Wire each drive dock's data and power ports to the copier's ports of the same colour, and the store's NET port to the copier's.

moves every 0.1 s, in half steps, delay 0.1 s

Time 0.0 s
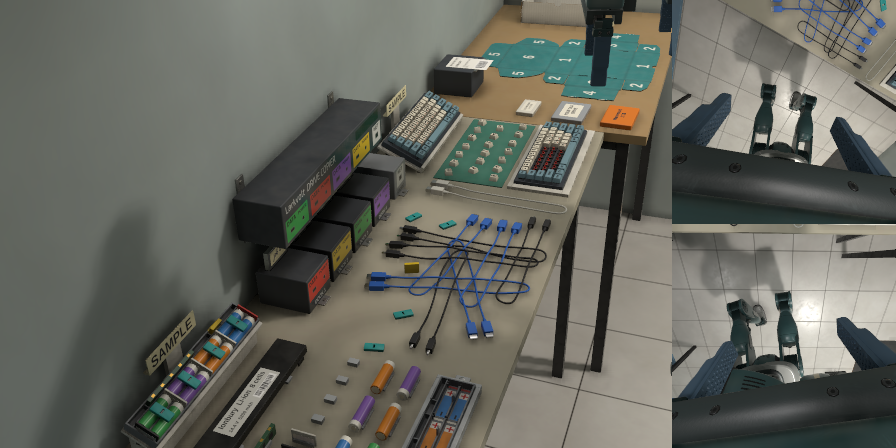C531 R635630595499600500518500598110e683596651 L584617534501600500518500598110e634585482

hold
B501501501
B504505503
B508510506
B512515508
B516520511
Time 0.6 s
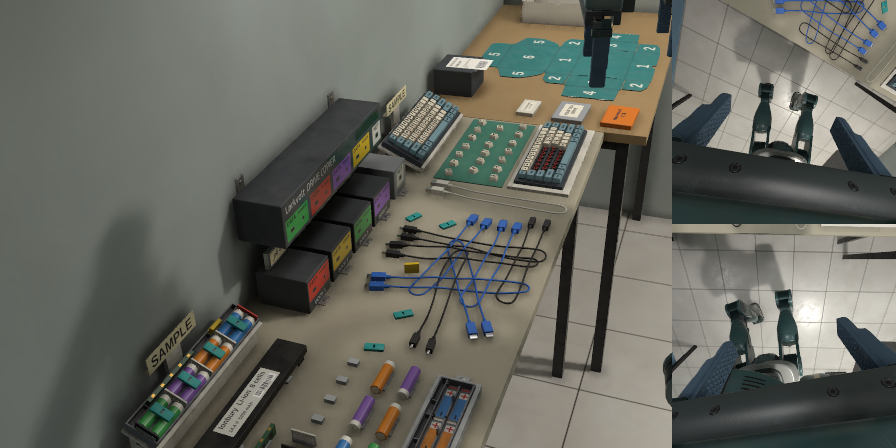C531 R633630594499600500518500598110e680596649 L583617532501600500517500599110e632585480

B520525514
B523528516
B525531518
B527534520
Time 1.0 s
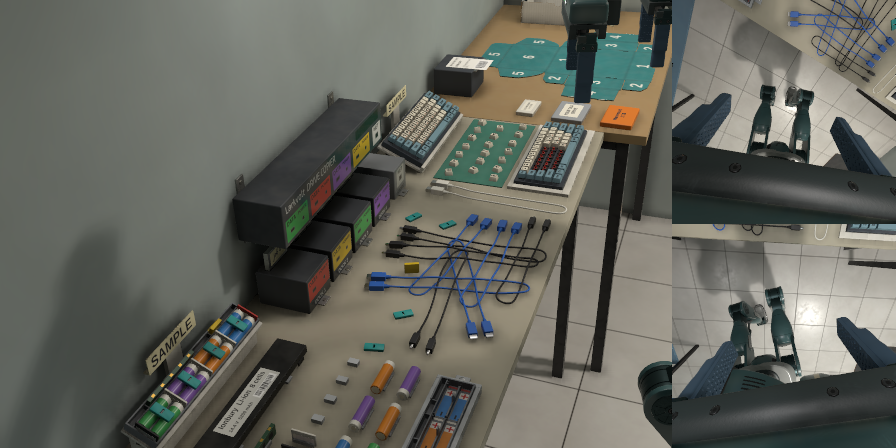C531 R621630583499600500514500599110e666596640 L573617519501600500513500599110e625585469

B528536521
B530539522
B530539522
B531539522
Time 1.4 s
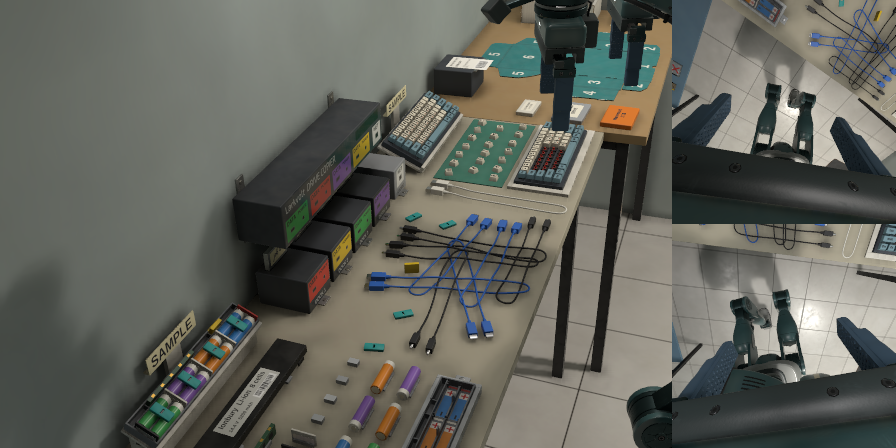C531 R602630562499600500507500600110e640596620 L559617496501600500507500600110e613585447

B530538522
B529537521
B527535520
B525532518
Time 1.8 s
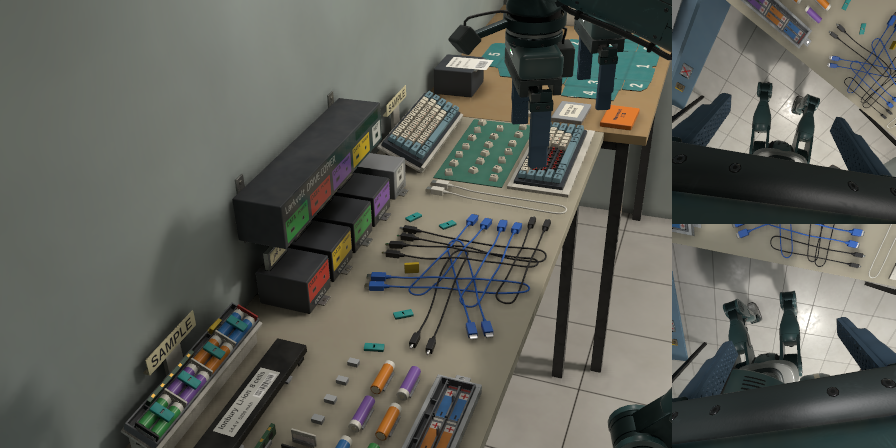C531 R587630545499600500501500600110e625596607 L548617476501600500501500600110e606585433

B523529517
B520525514
B517521512
B513516510
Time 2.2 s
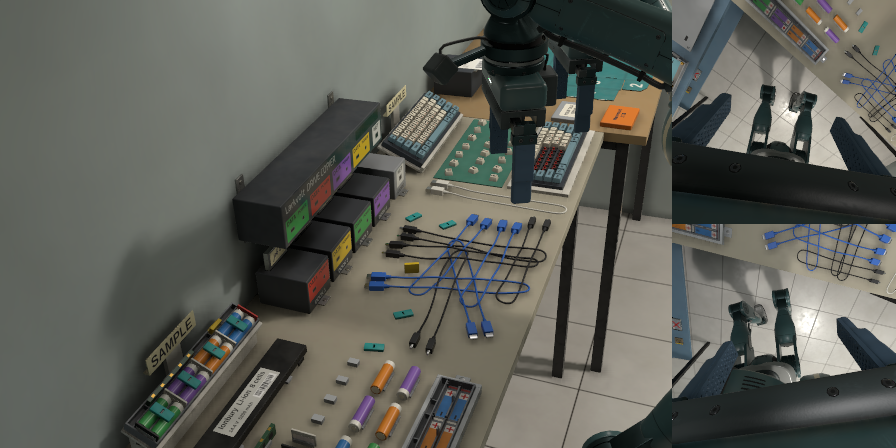C531 R575630528499600500496500600110e609596593 L539617457501600501496499600110e599585418

B509512507
B505506504
hold
hold
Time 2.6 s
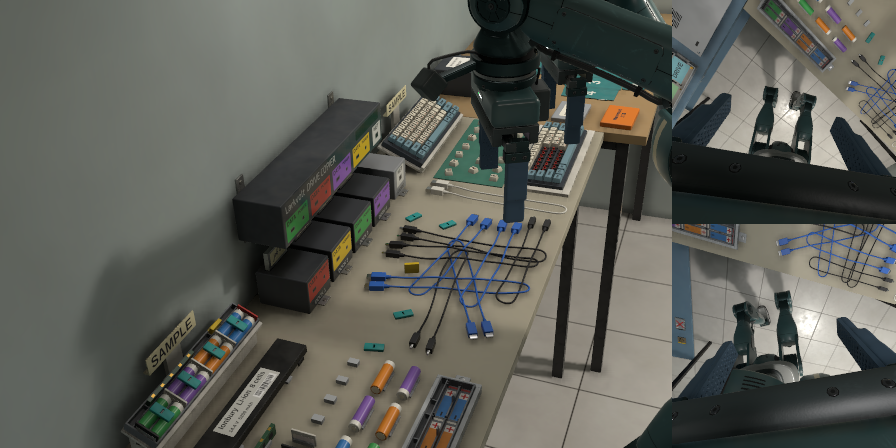C531 R570630521499600500494500600110e603596586 L536617449501600501494499600110e596585411

hold
hold
hold
hold
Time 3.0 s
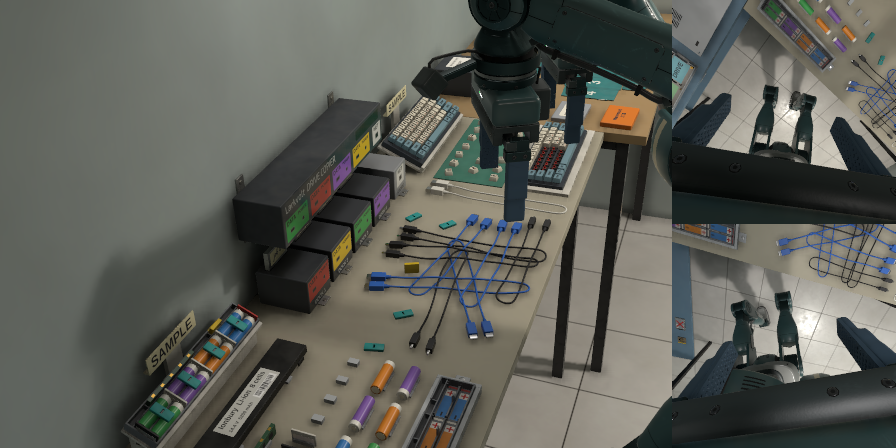C531 R570630521499600500494500600110e603596587 L536617450501600500494500600110e597585411

hold
hold
R500502496498502499500
R503504488492504498500
R503506479487506495500
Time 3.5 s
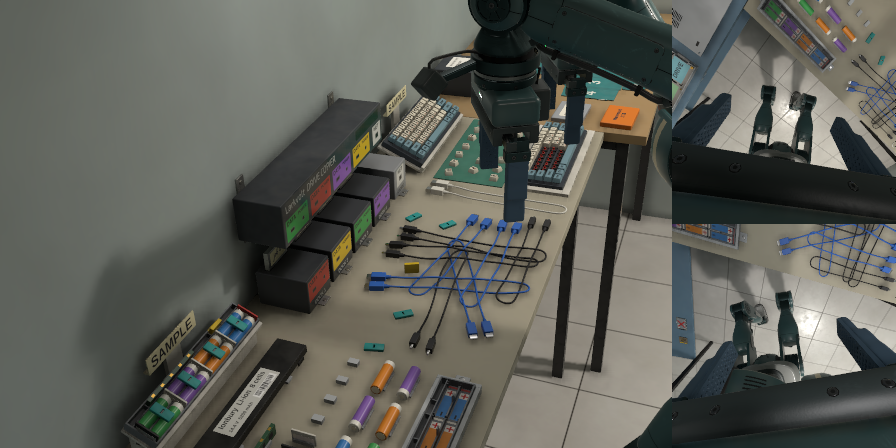C531 R570631521500600499495501600110e603596586 L536617450501600500494500600110e596585411

R507506469481510493500
R509508461477514491500
R513508452472518488500
R515504444466522482500e484522511
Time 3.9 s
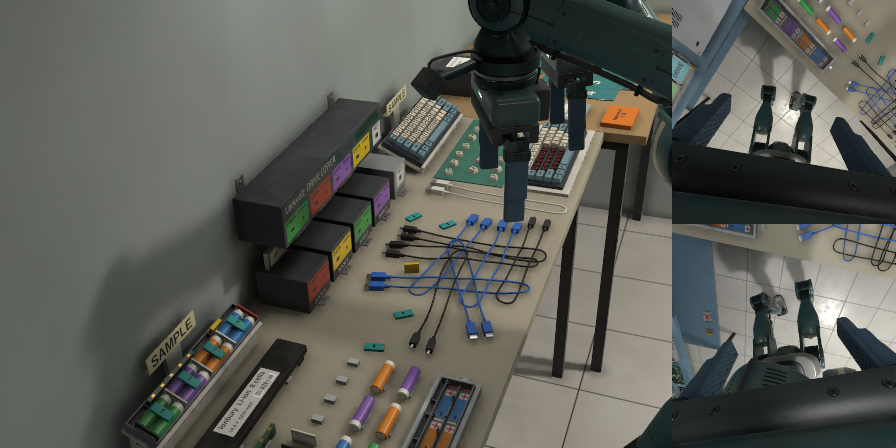C531 R572632514504599484504516599110e602598588 L536617450501600500494500600110e596585411

R518498439463528476500e480528514
R518490434459532471500e482530515
R520480431456536464500e484530516
R520470428454540456500e484534519
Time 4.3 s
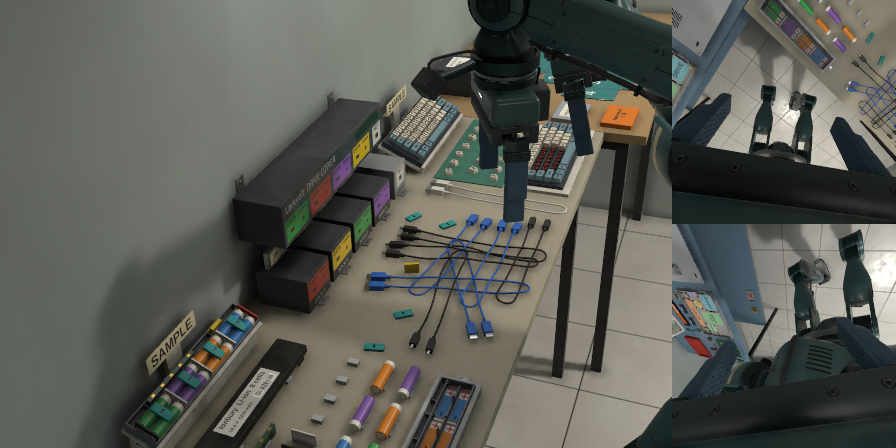C531 R575631500515588456528539587110e598602590 L536617450501600500494500600110e596585411

R516460430452544448500e484538519
R508446435451546441500e486540520
R501432440450548431500e488542521
R489424452452550420500e489546522
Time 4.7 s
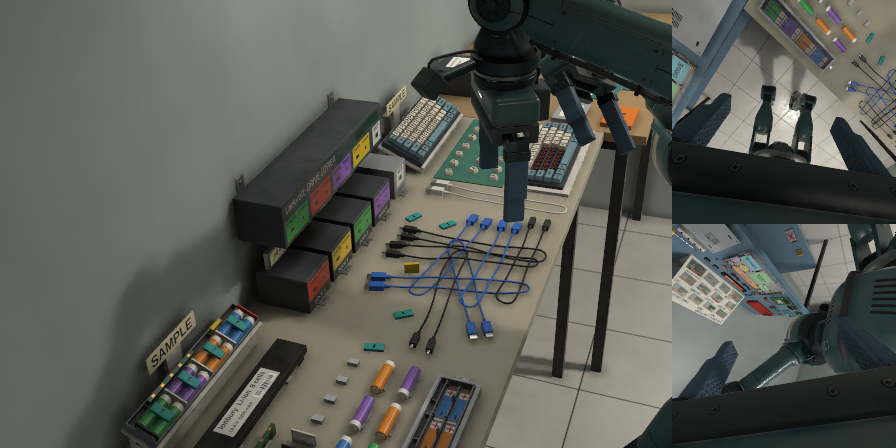C531 R578621486524559423569545556110e595610594 L536617450501600500494500600110e596585411

R475418464451550410500e492548521
R457416479452548404500e494548522
R439420496454546398500e497550521
R420428513452544390500
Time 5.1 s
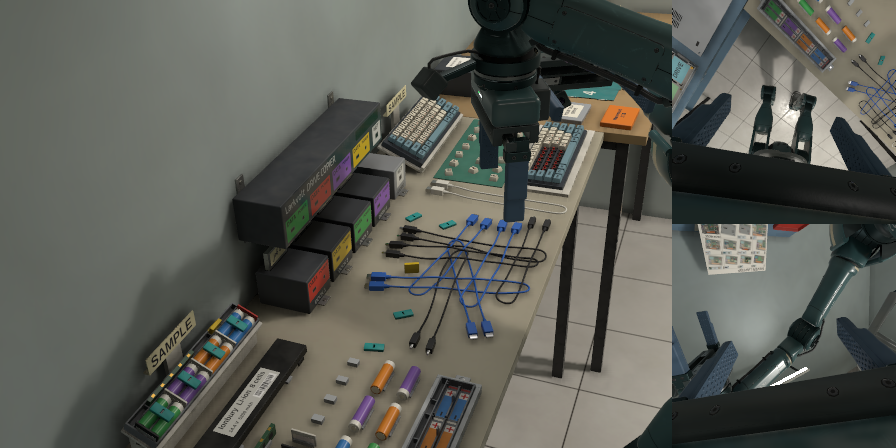C531 R571604480516513402599500516110e593619598 L536617450501600500494500600110e596585411

R406442528450542384500
R394462544450540384500
R384486559448538380500
R381514571447536382500
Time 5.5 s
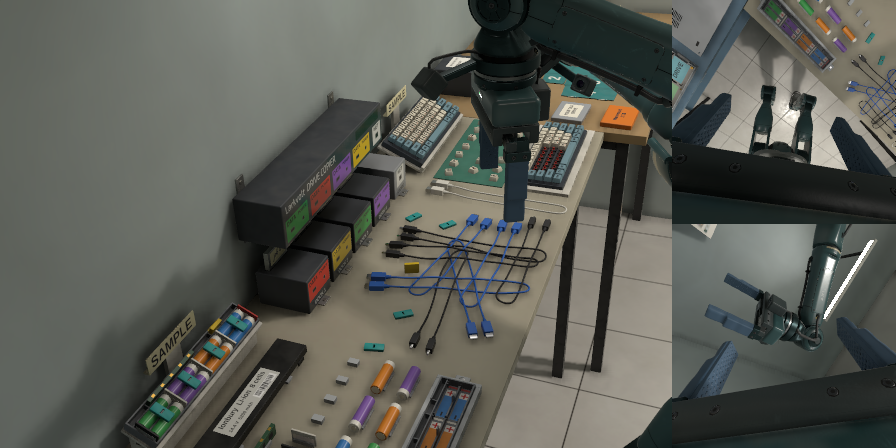C531 R551594487480476405569427503110e595628603 L536617450501600500494500600110e596585411

R382540581443536380500e515546518
R391566589444538383500e521542519
R405586597440540385500e525536517
R421612597443542389500e524532514
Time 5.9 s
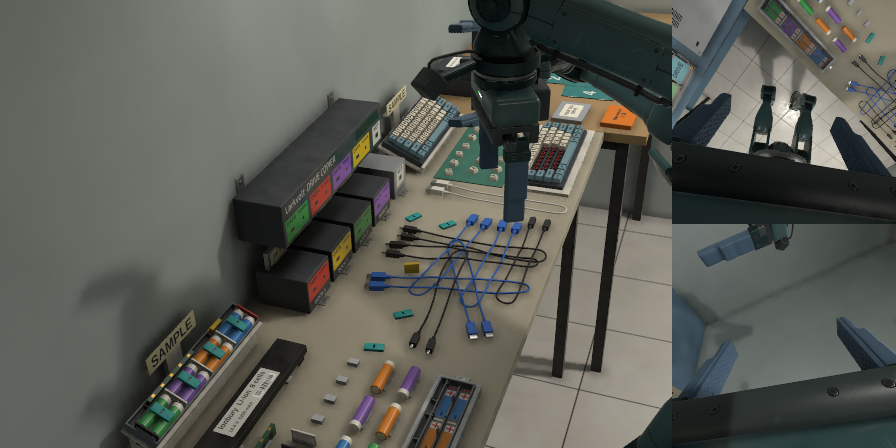C531 R528604505435478427495406533110e598638607 L536617450501600500494500600110e596585411

R443626596446544396500e527528516
R467638594450548400500e527524514
R489642593453552407500e528518512
R510642589456554413500e526518511
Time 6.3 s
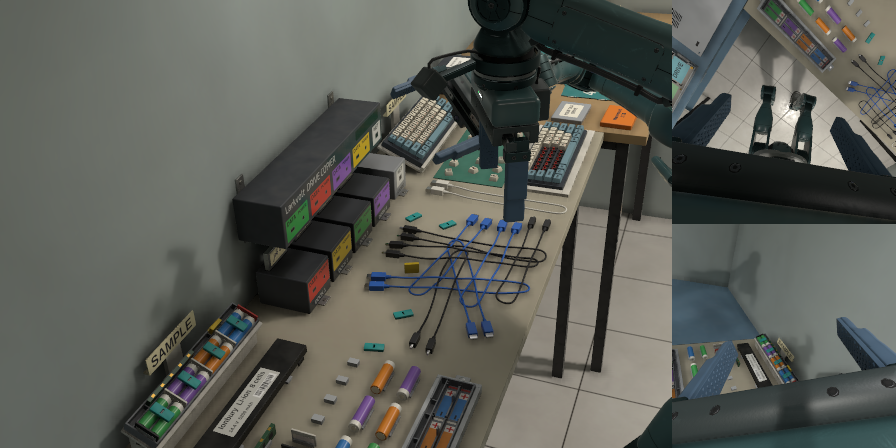C531 R517631525411513456456449574110e604644610 L536617450501600500494500600110e596585411

R530638583462554419500e528516512
R547628577470554426500e524512510
R561618574475556432500
R568602566480554439500
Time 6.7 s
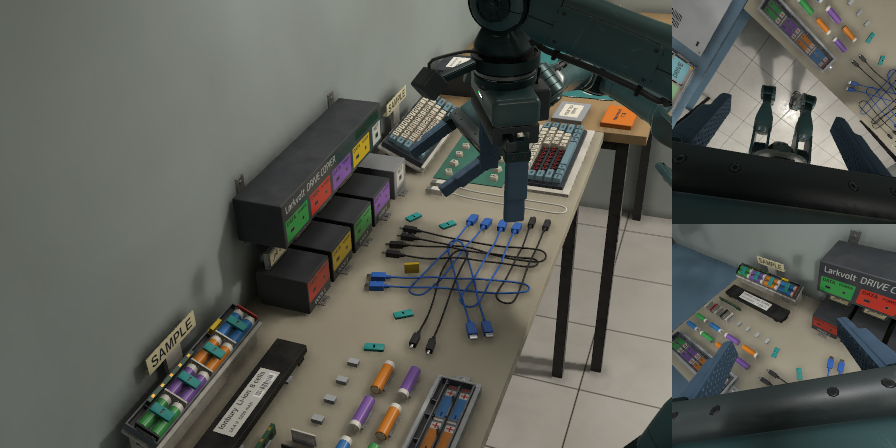C531 R525659542418555481474495596110e611648612 L536617450501600500494500600110e596585411

R574588560486550445500
R577576555490548450500
R575562549496544456500
R570548542499538462500
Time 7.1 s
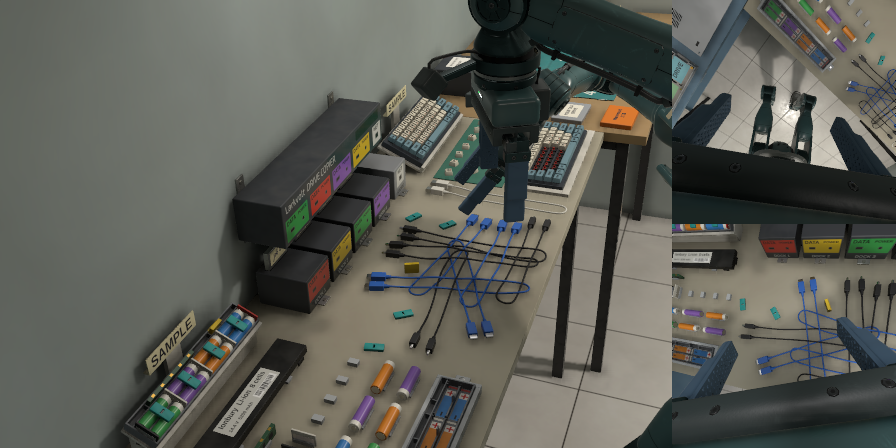C531 R540677554441581499511509599110e616648614 L536617450501600500494500600110e596585411

R565538536501534468500
R554530530502528473500
R544522524503522479500
R535516519502516485500
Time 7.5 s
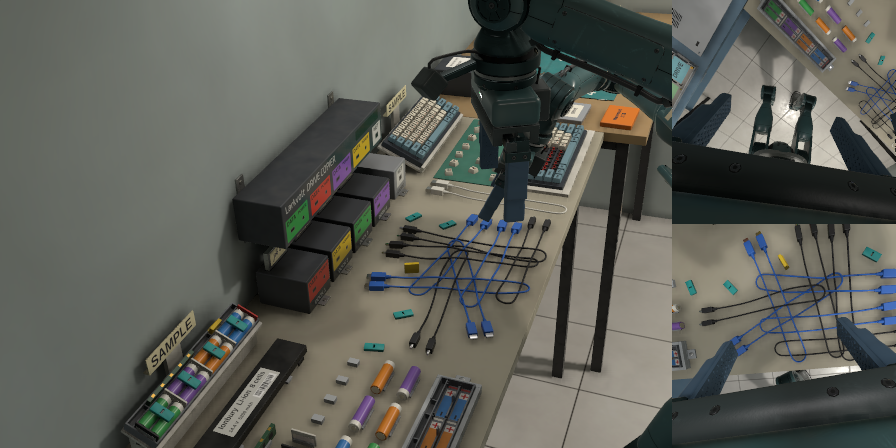C531 R553685561462592511535504594110e619648614 L536617450501600500494500600110e596585411

R525510513502512489500
R515504506501508494500
hold
hold
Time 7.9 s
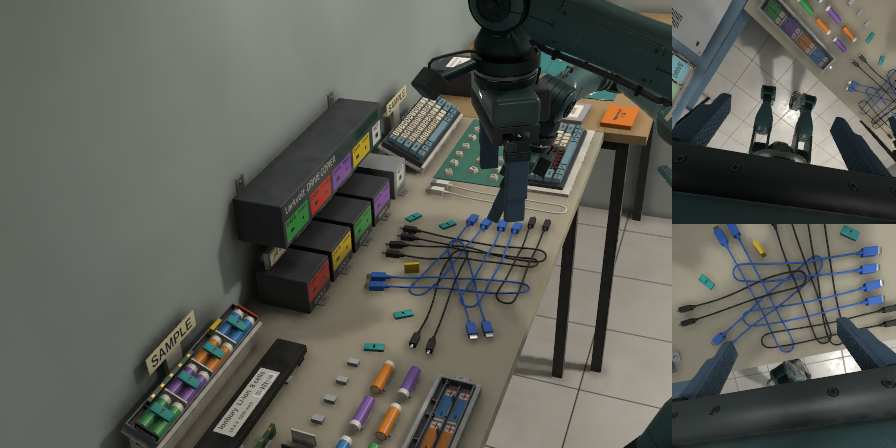C531 R558687564469594515543500590110e620648614 L536617450501600500494500600110e596585411

hold
R497502501500498500460
R484512504499496502460
R466522510501494503460
R444536516501486505460
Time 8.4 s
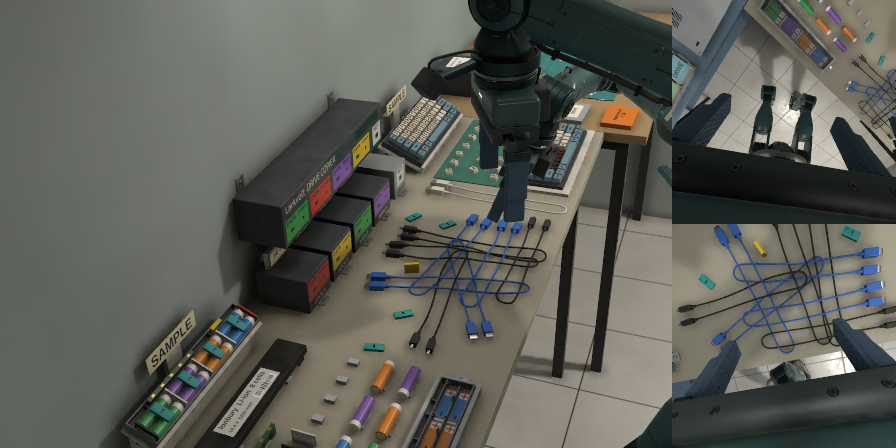C531 R557688564468594514541500591097e620648614 L536617450501600500494500600110e596585411

R429548518502480508460
R419556519503474511460
R416558520503470514460
R412558522503468514464
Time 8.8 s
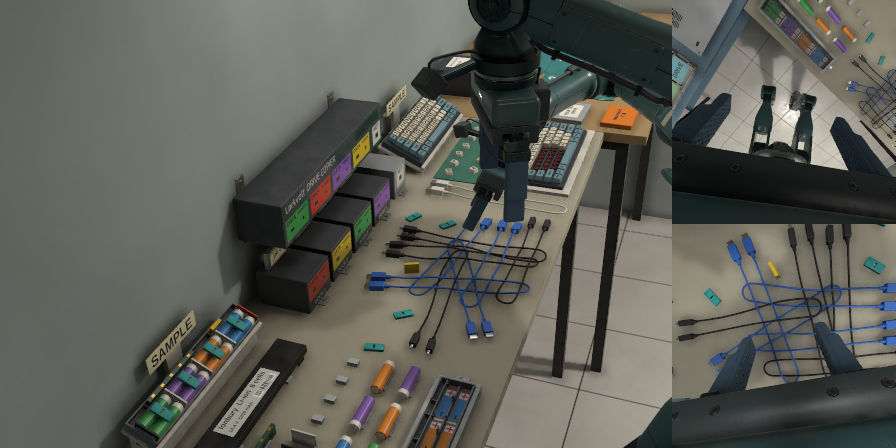C531 R543697568462592511529501596061e618650614 L536617450501600500494500600110e596585411

R415558522503470514500
R420556520502474513500
R430554519500478512500
R450542514499486509500
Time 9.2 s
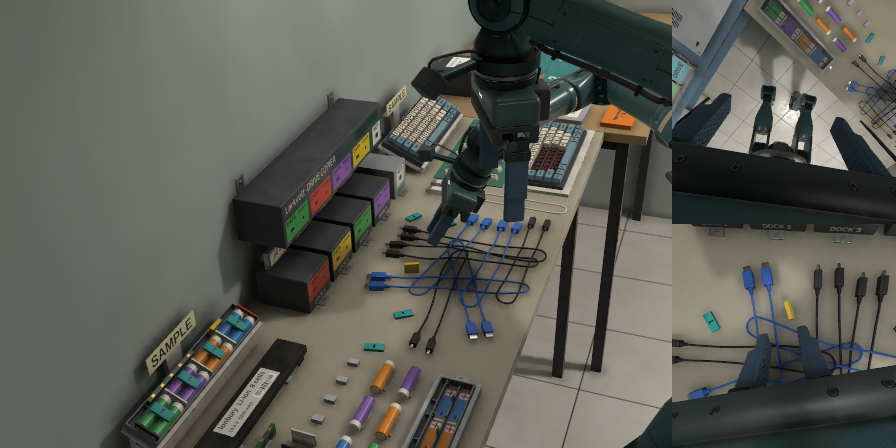C531 R525709572453588504509500600026e613653613 L536617450501600500494500600110e596585411

R469532509500492504500
R485516505
hold
hold
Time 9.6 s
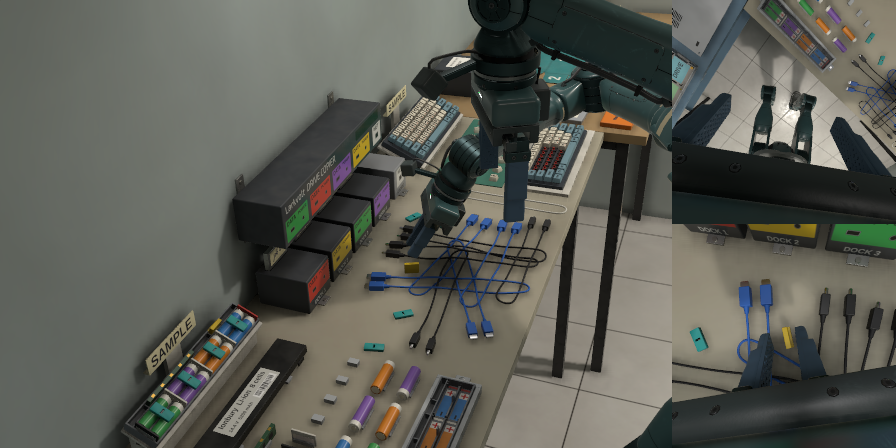C531 R518716575450586501501500600025e610656612 L536617450501600500494500600110e596585411

R500500500
R499502502500500500496
R495516501500498500500
R492530502499498502500
R492540502
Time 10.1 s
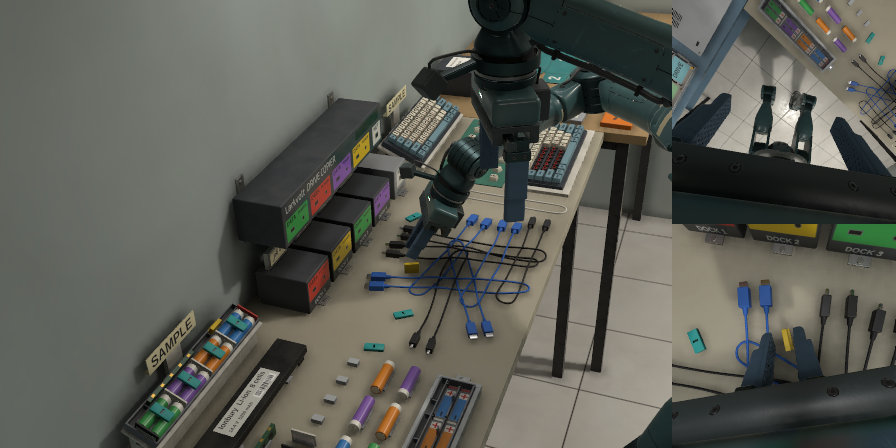C531 R517719575449586500501500600021e609657611 L536617450501600500494500600110e596585411

R497540501
R500534500
R500526500
R499514502
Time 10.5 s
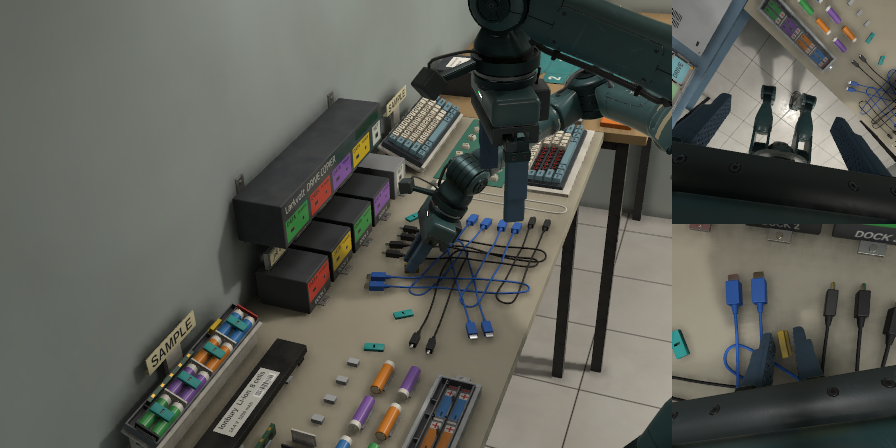C531 R516726575449586500501501600021e608658611 L536617450501600500494500600110e596585411

hold
hold
R500500500500500500496
hold
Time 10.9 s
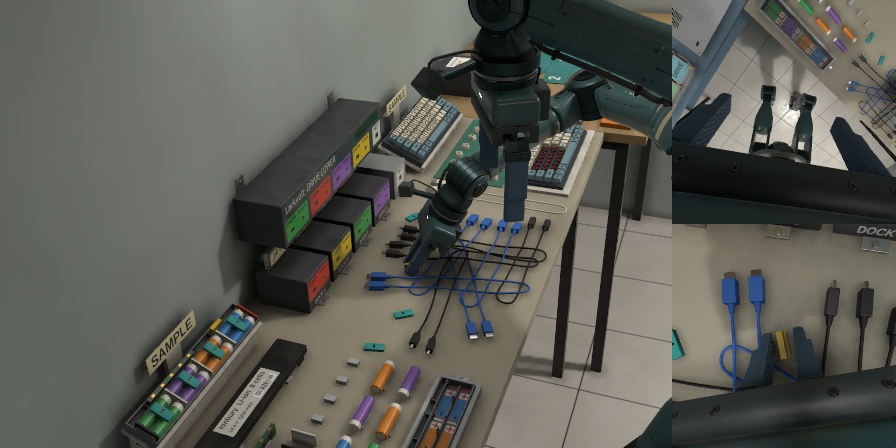C531 R516727575449586500501501600021e608659611 L536617450501600500494500600110e596585411

R500500500500500500496
hold
R500500500500500500497
hold
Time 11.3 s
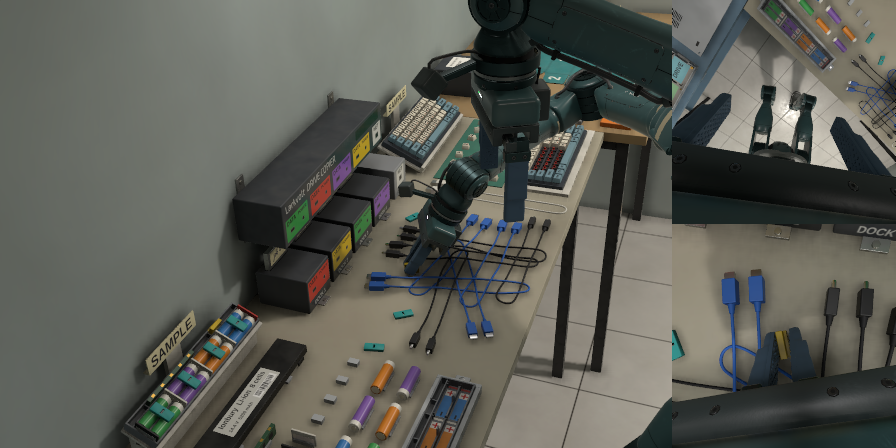C531 R516727575449586500501501600010e608659611 L536617450501600500494500600110e596585411

R500500500500500500497
hold
hold
hold
R500480500
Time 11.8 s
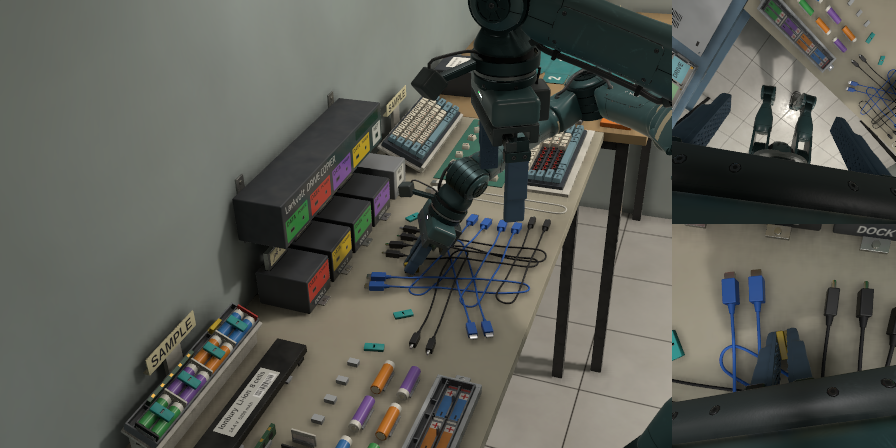C531 R516727575449586500501501600009e608659611 L536617450501600500494500600110e596585411

R498460496
R480450479e482492494
R461456456e455500482
R443474436e431514468
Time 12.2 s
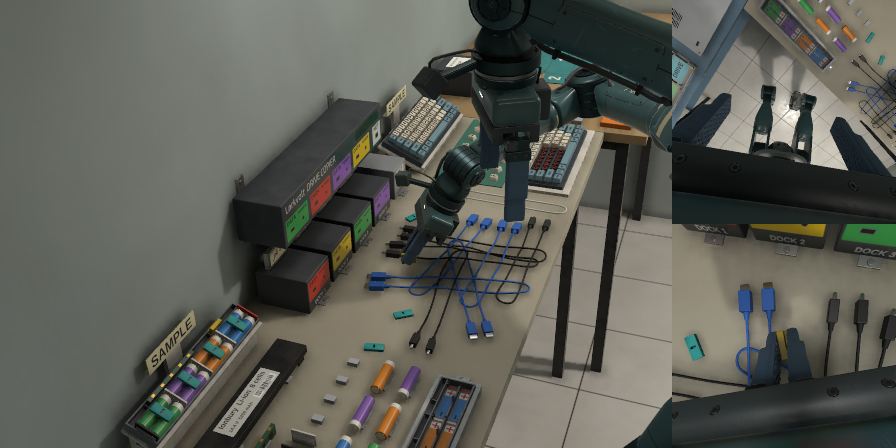C531 R514719572449586500501501600009e607658610 L536617450501600500494500600110e596585411

R434492428e419522456
R429498423502500501500e415520447
R429500423
R429500420
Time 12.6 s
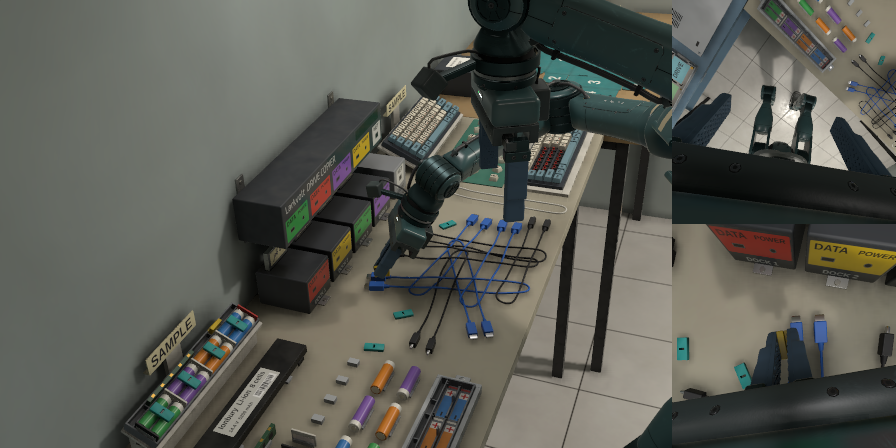C531 R500717557449586500501500600009e591661602 L536617450501600500494500600110e596585411

R428500422
R429500423
R433502425
R446516442
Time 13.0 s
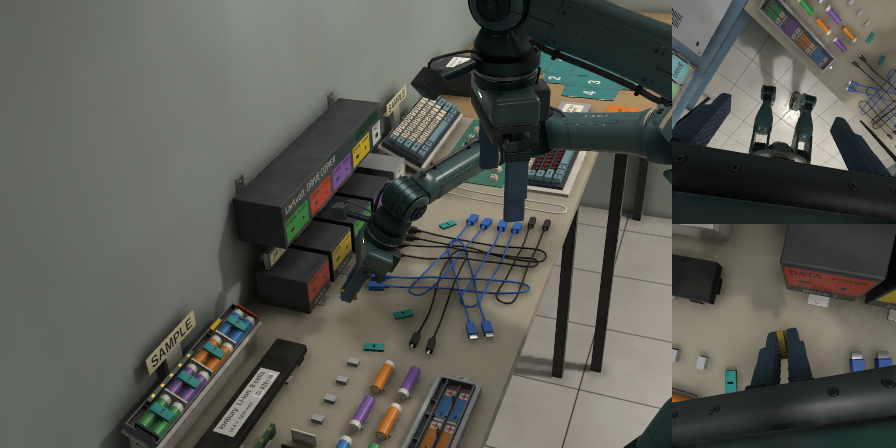C531 R485717541449586500501500600009e575665587 L536617450501600500494500600110e597585411

R462530461
R481540482
R494536494
R502524501
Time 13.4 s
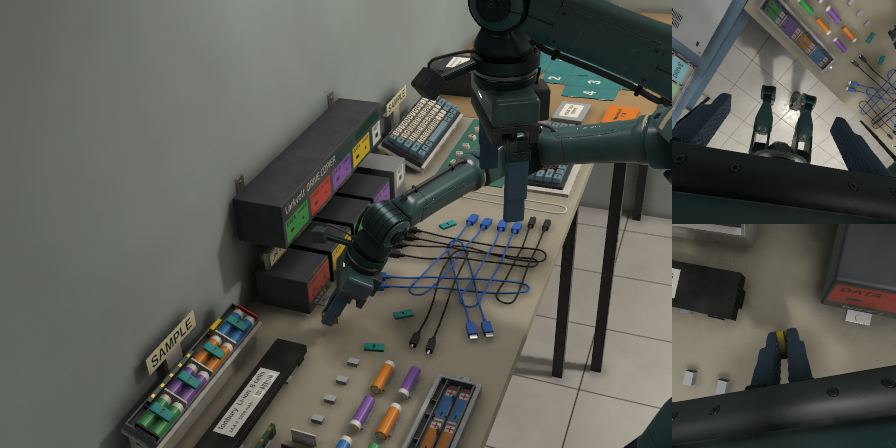C531 R478723534449586500501500600009e568668576 L536617450501600500494500600110e597585411

hold
hold
hold
R500506500e497498498
R500514500e497498498
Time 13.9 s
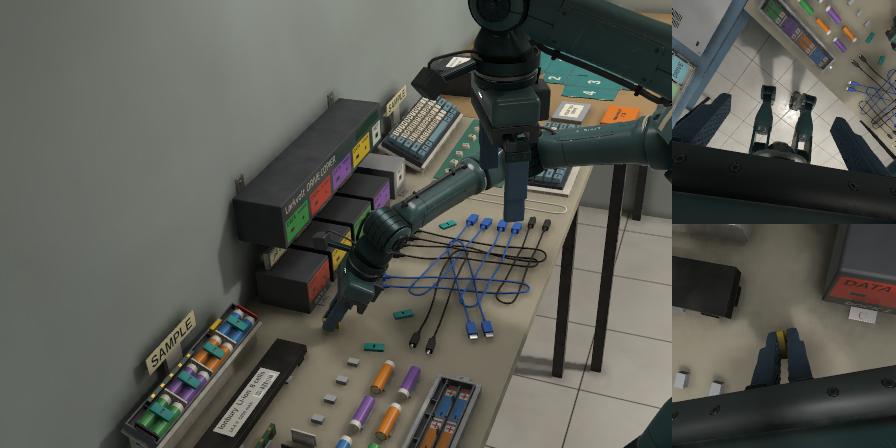C531 R478725534449586500501500600009e568669576 L536617450501600500494500600110e596585411

hold
hold
hold
R500502500500502500511
hold
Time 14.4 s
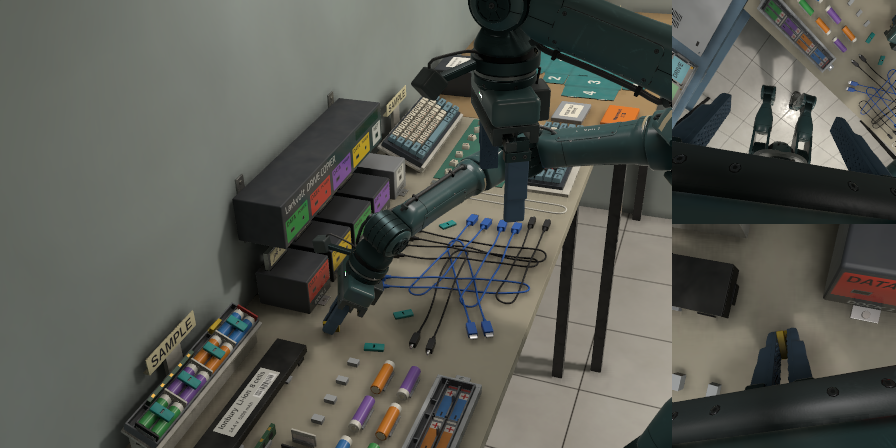C531 R478727534449586500501500600009e568669576 L536617450501600500494500600110e596585411

hold
hold
R500492500
R500476500
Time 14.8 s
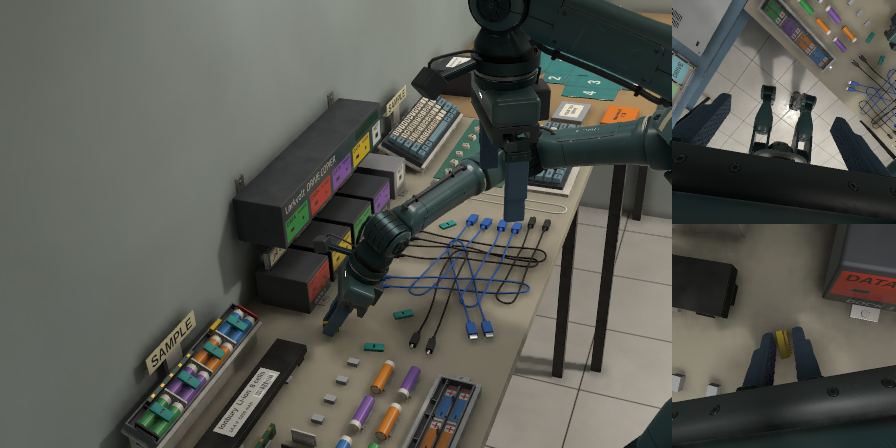C531 R478727534449586501502500600020e568669576 L536617450501600500494500600110e596585411

R501456505
R507444511
R524452530498502499503
R545474557498506499500
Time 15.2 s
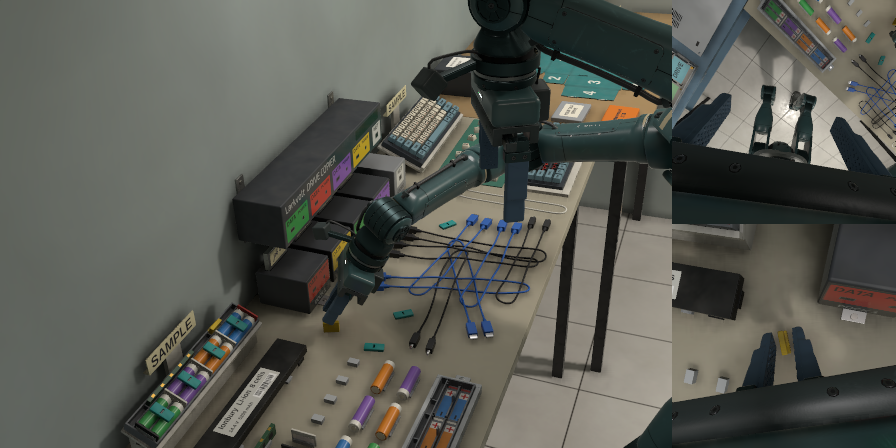C531 R479719535448586501502500600020e569666578 L536617450501600500494500600110e596585411

R559492577500510500500
R565498583501512498500
R564500580501512498500
R560502575498510499500e560486556
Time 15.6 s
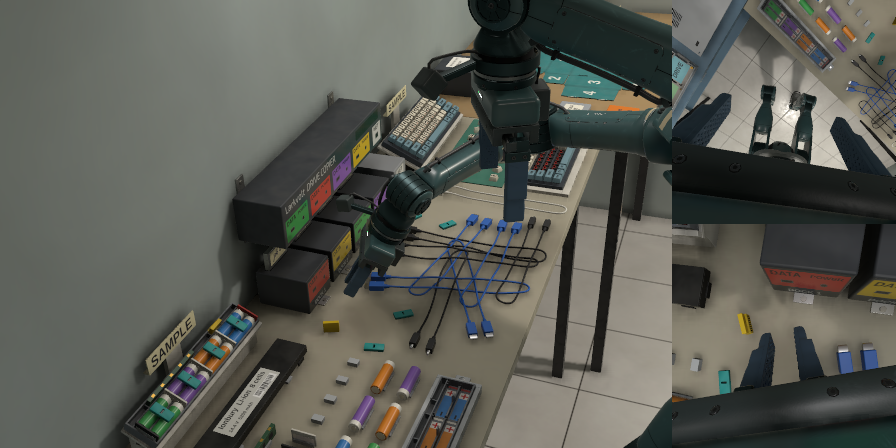C531 R490716549449586504508500600023e579664592 L536617450501600500494500600110e596585411

R548506564498508499500e552486545
R533512543500506500500e535490528
R520514521
R508508510
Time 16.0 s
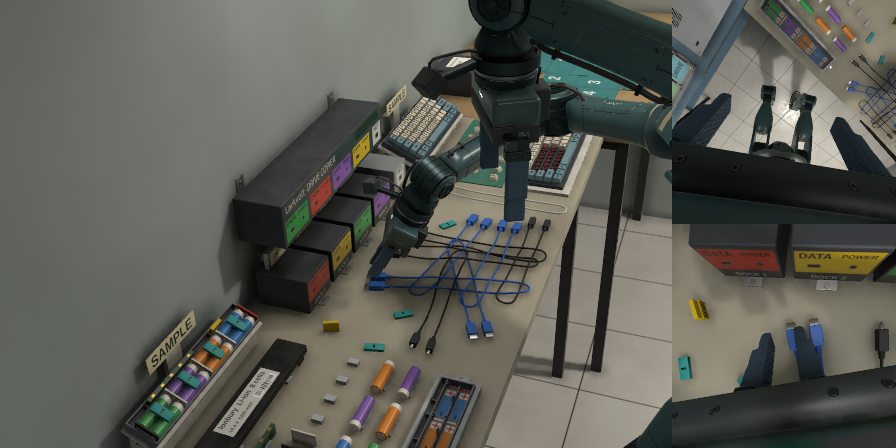C531 R500717562449586506514501599023e590661601 L536617450501600500494500600110e596585411

hold
hold
hold
R495516497501502498500
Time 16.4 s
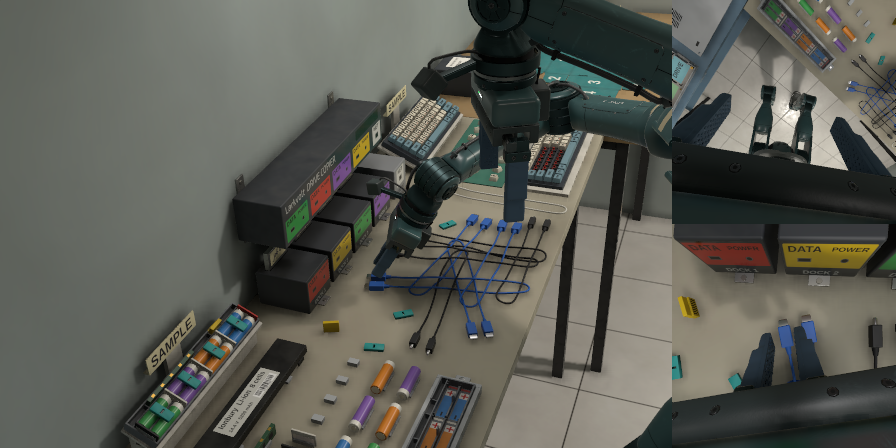C531 R501718563449586507514501599023e591661602 L536617450501600500494500600110e596585411

R492530498
R494536499
R496528500
R501526498
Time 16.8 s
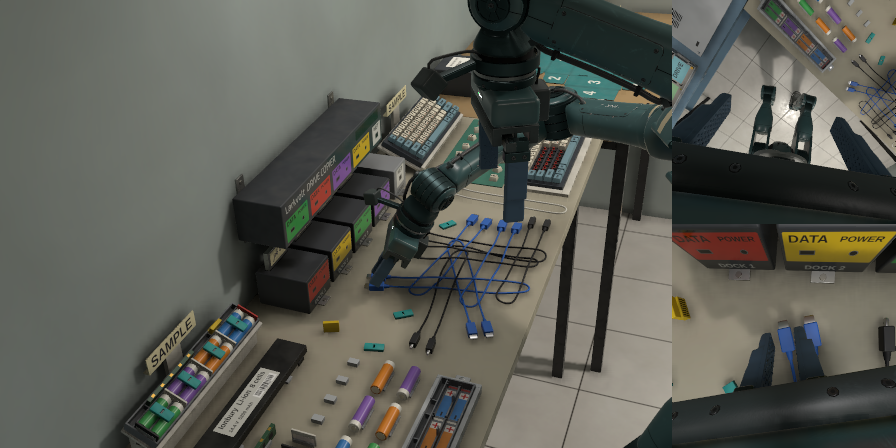C531 R500723563450586508515500599023e589663601 L536617450501600500494500600110e596585411

R500524500
R499514502
R500506500
hold
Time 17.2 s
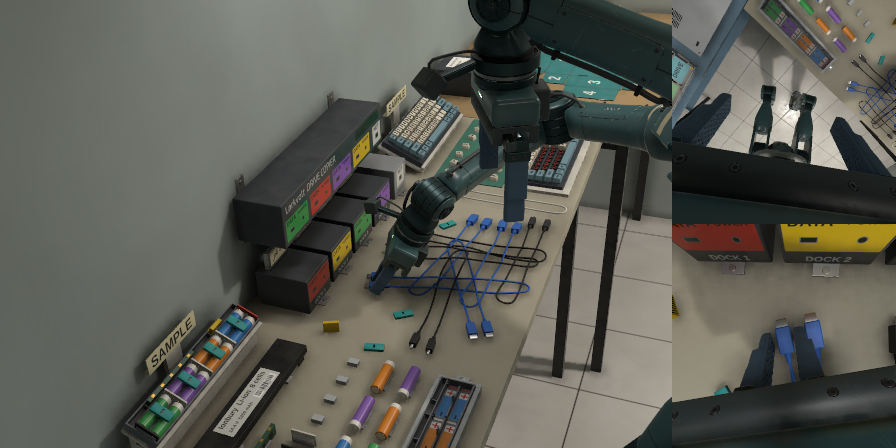C531 R500727563450586508515500599023e589665600 L536617450501600500494500600110e596585411

R501500498498500499477
hold
hold
hold
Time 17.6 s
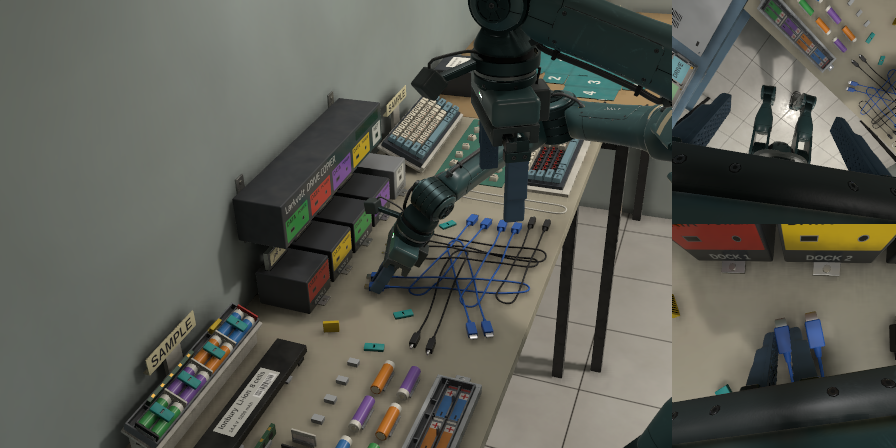C531 R500727563450586507515501599015e589665600 L536617450501600500494500600110e596585411

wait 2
R500482500
R497462498500502500500
R485444486500510500500
R468440472502518501500
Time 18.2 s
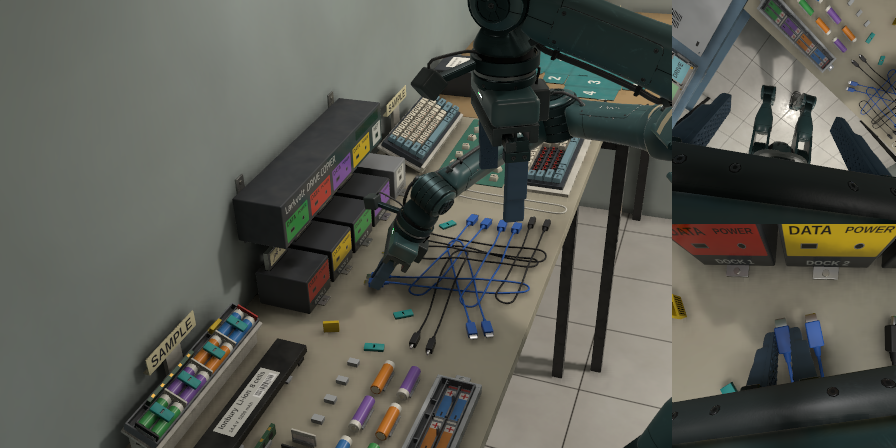C531 R500724562450586507516501599015e589664600 L536617450501600500494500600110e596585411

R449456453502526501500
R437482442501530503500
R433502441501528503500e429504420
R438512456501520503500
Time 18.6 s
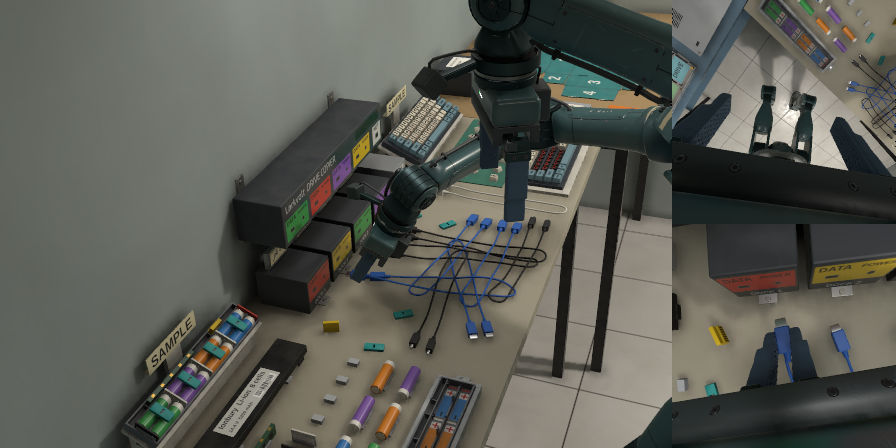C531 R490715554452586516532501595015e577664590 L536617450501600500494500600110e597585411

R452516479501512503500
R472520497
R486516503
R496506502500500500500
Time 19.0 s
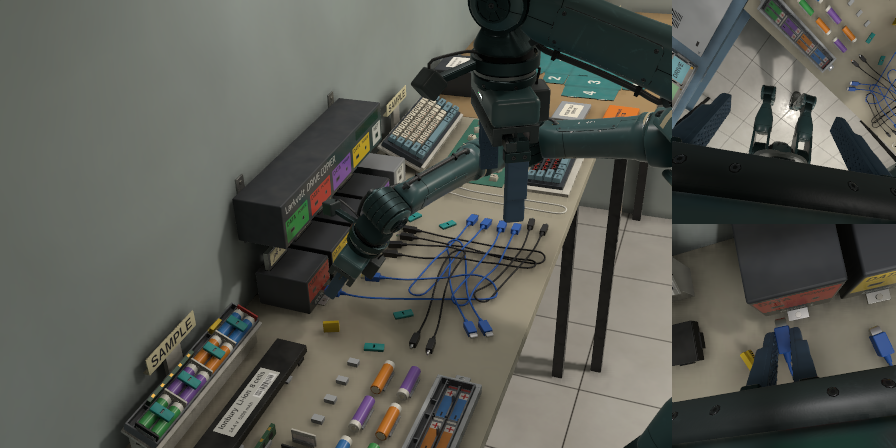C531 R480718548453586521542501591015e569665579 L536617450501600500494500600110e596585411

R500500500
hold
R497500501
R492500502
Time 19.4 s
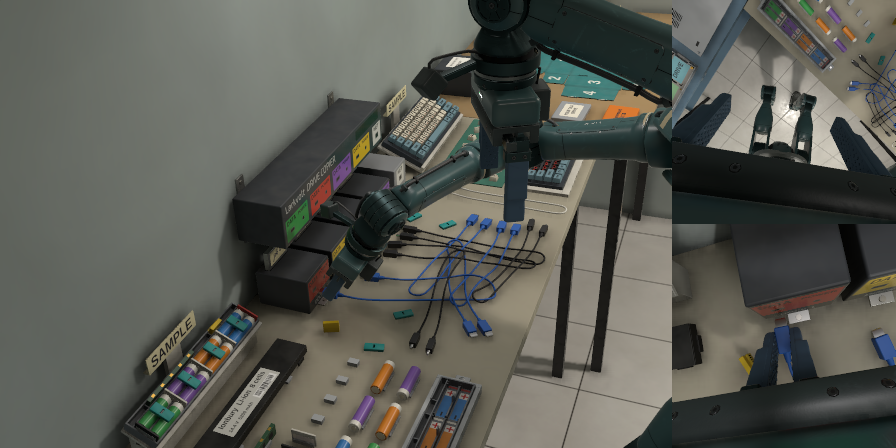C531 R480719548453586521542500591015e568666578 L536617450501600500494500600110e596585411

R486498503
R484498507
R484498507499500502500
R484500507
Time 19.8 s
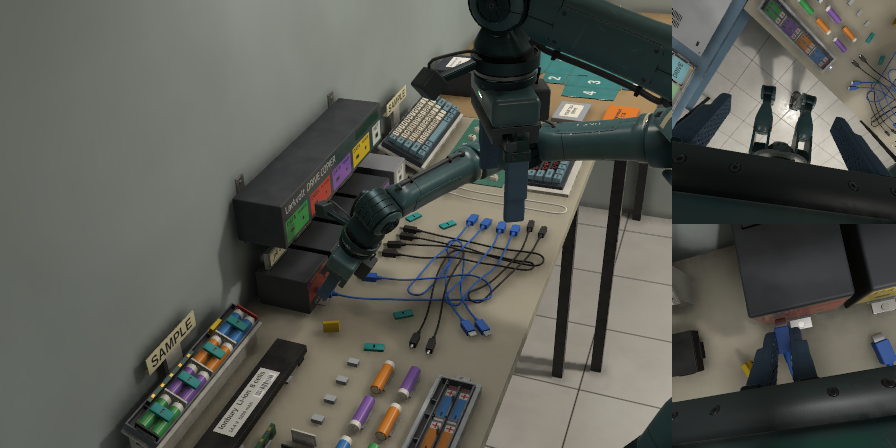C531 R477719549453586521542501591015e568665577 L536617450501600500494500600110e596585411

R483500509501500503500
R483500509
R483500509501500505500
hold
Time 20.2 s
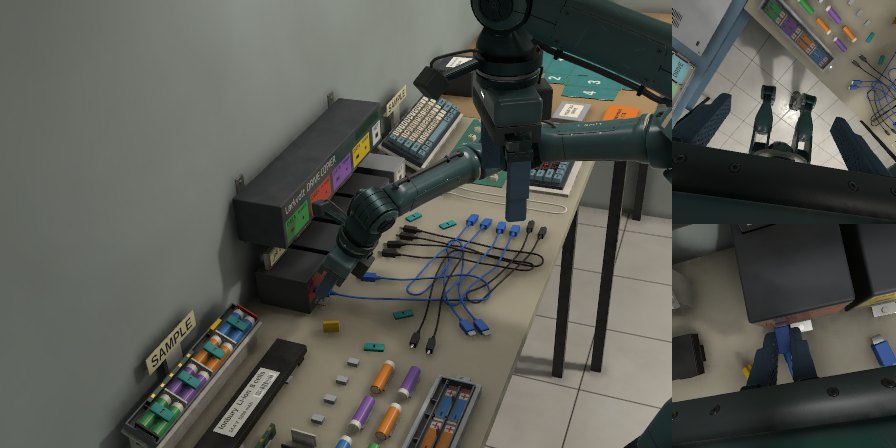C531 R476719550454586521542501591015e567665576 L536617450500600500494500600110e597585411

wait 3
R482498508501500505500
R475498511502500508500
hold
hold
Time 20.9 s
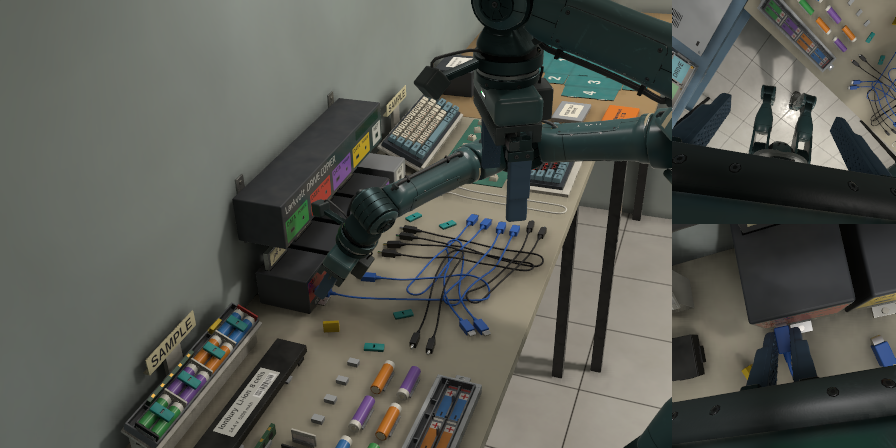C531 R476719550453586521542500591015e567666575 L536617450500600501494500600110e596585411

hold
hold
R493498503501500503500
R500498500500500500500
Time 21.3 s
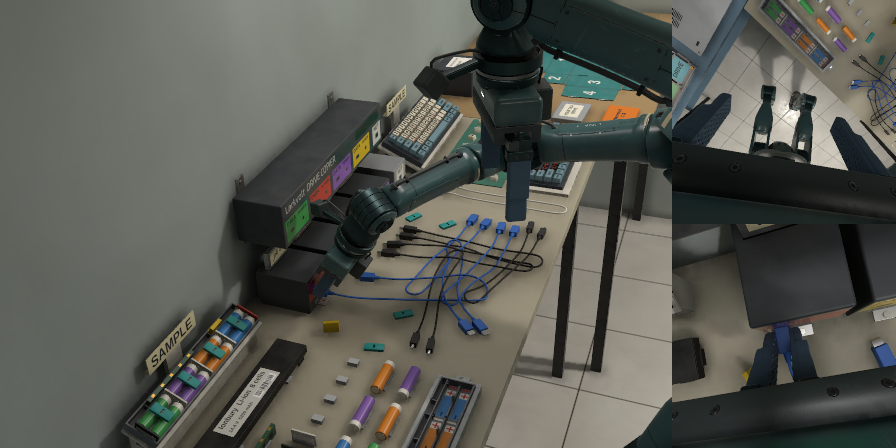C531 R475719550453586521542501591015e567666575 L536617450500600500494500600110e596585411

R503498499
hold
hold
R501498498498500499510
R501498498498500499509
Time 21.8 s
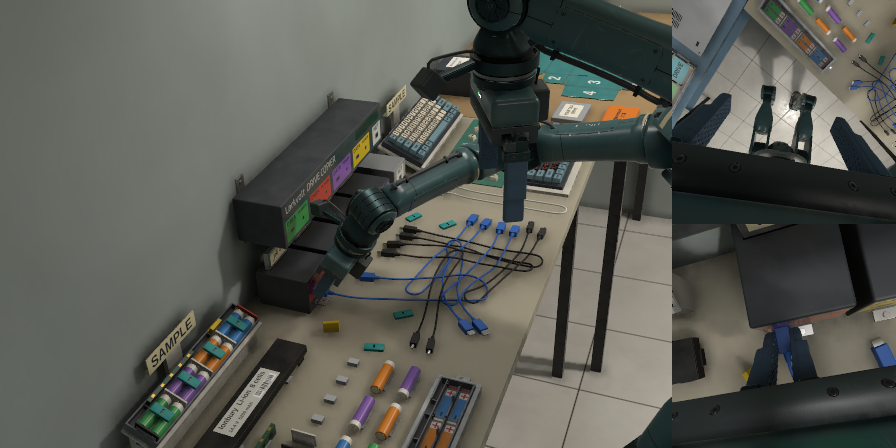C531 R475719550453586521542501591015e567666576 L536617450501600500494500600110e596585411

hold
hold
R502498501
R503490499
